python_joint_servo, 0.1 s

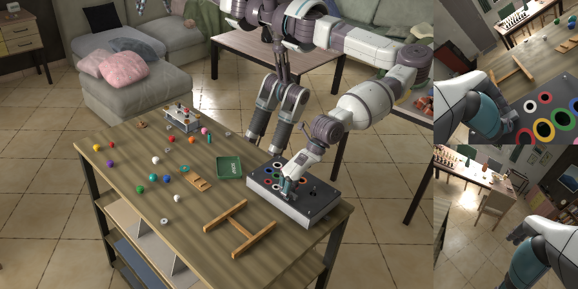R joints 114 98 -60 138 -97 99 -119, 419 -459 1312, -1 0 -100, 90 -44 -1, 119, tips 21 -14 152, 30 130 154, 6 130 155. L joints 106 92 -104 102 78 -39 17, 596 629 977, -1 -2 -100, -100 -2 1, 9, tips 22 -44 153, 29 -73 154, 6 -74 154. Torso joints 516. Base. Camera 1390 1165 1862, -52 -61 -60, -76 65 0
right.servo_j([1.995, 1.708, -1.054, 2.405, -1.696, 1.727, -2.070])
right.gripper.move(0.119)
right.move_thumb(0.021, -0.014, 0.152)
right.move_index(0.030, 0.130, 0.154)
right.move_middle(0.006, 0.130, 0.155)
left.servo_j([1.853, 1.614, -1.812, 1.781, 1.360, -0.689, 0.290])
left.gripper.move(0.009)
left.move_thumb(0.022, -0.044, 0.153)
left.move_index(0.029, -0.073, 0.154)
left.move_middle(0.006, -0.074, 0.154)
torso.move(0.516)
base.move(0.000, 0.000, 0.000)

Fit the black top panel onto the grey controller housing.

left.servo_j([1.845, 1.611, -1.815, 1.779, 1.356, -0.679, 0.294])
left.gripper.move(0.000)
left.move_thumb(0.026, -0.081, 0.136)
left.move_index(0.029, -0.048, 0.144)
left.move_middle(0.007, -0.061, 0.148)
